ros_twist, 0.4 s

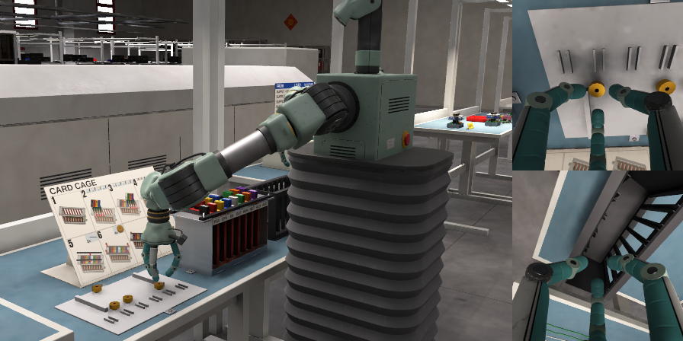R 466 -390 250, 1 1 -100, 100 -1 1, 30, tips 0 -23 147, 20 12 146, -20 11 147. L 455 340 48, 0 1 -100, -45 89 1, 35, tips 0 25 147, 22 -13 146, -22 -12 147. Base. Camera -562 1376 627, 55 -81 -20, -83 -56 2

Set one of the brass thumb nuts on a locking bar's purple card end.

right_twist: {linear: {x: 0.000, y: 0.000, z: 0.000}, angular: {x: 0.00, y: 0.00, z: 0.00}}
right_gripper: {position: 0.030}
right_thumb: {thumb_x: 0.000, thumb_y: 0.000, thumb_z: 0.000}
right_index: {index_x: 0.000, index_y: 0.000, index_z: 0.000}
right_middle: {middle_x: 0.000, middle_y: 0.000, middle_z: 0.000}
left_twist: {linear: {x: 0.000, y: -0.003, z: -0.048}, angular: {x: -0.03, y: 0.00, z: 0.00}}
left_gripper: {position: 0.034}
left_thumb: {thumb_x: 0.000, thumb_y: 0.000, thumb_z: 0.000}
left_index: {index_x: 0.000, index_y: 0.000, index_z: 0.000}
left_middle: {middle_x: 0.000, middle_y: 0.000, middle_z: 0.000}
cmd_vel: {linear: {x: 0.000, y: 0.000}, angular: {z: 0.000}}
